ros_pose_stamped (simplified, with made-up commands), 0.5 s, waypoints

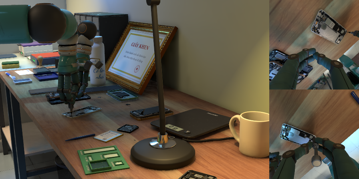R 499 -114 68, 0 -1 -100, -72 -70 1, 4, tips 0 -11 144, 12 11 146, -12 11 146. L 557 18 49, -28 -13 -95, -70 -65 30, 0, tips 0 5 145, 12 -3 147, -12 -5 146. Base. Camera 172 -1256 391, 43 87 -25, 90 -45 -2
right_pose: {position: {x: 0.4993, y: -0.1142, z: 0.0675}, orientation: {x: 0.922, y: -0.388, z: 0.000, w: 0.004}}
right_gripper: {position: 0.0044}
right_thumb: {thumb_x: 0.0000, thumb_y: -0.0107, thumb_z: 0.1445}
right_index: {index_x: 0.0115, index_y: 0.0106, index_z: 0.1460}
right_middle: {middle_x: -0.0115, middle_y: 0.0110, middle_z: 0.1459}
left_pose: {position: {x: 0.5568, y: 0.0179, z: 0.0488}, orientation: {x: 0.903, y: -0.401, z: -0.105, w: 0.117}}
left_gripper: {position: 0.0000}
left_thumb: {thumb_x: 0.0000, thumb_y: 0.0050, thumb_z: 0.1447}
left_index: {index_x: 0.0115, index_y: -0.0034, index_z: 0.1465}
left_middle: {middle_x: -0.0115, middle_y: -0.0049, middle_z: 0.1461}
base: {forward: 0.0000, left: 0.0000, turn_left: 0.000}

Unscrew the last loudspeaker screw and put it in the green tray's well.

right_pose: {position: {x: 0.4991, y: -0.1137, z: 0.0678}, orientation: {x: 0.922, y: -0.388, z: 0.000, w: 0.004}}
right_gripper: {position: 0.0000}
right_thumb: {thumb_x: 0.0000, thumb_y: 0.0090, thumb_z: 0.1339}
right_index: {index_x: 0.0115, index_y: -0.0061, index_z: 0.1382}
right_middle: {middle_x: -0.0115, middle_y: -0.0062, middle_z: 0.1377}
left_pose: {position: {x: 0.5568, y: 0.0179, z: 0.0489}, orientation: {x: 0.903, y: -0.401, z: -0.105, w: 0.117}}
left_thumb: {thumb_x: 0.0000, thumb_y: 0.0028, thumb_z: 0.1442}
left_index: {index_x: 0.0115, index_y: -0.0013, index_z: 0.1459}
left_middle: {middle_x: -0.0115, middle_y: -0.0038, middle_z: 0.1455}
base: {forward: 0.0002, left: 0.0000, turn_left: 0.000}
